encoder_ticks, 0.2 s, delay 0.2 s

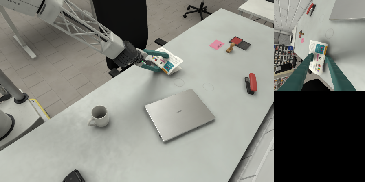R joints -57 32 102 91 26 -23, 504 1004 811, -1 79 -61, 0 -61 -79, 74. Torso joints 184. Camera 943 306 1535, -41 45 -79, 70 71 4
1404,2407,3210,3084,2347,1782,74,184

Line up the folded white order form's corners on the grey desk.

1383,2414,3127,2717,2338,2160,87,185
